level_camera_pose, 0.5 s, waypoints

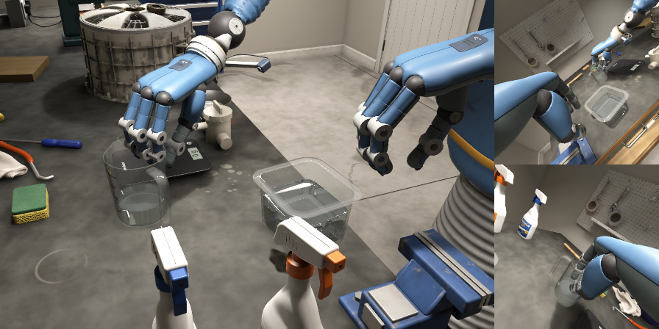R -167 461 798, -23 93 -29, -57 -37 -73, 3, tips 27 58 198, 37 91 200, 7 83 198, -22 93 194. L 239 347 624, -21 98 -3, 97 21 11, 50, tips 27 -37 198, 37 -113 199, 7 -113 200, -22 -114 193. Camera 582, 1 51 86, 100 -1 0
R458615449477593471443463427003t500500500i500500500m500500500r500500500 L560587406479598497597521511050t500500500i500500500m500500500r500500500

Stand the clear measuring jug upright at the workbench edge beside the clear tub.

R458612450477593471442462427000t501521493i499486495m500496499r500495498 L560587406479598497597521511051
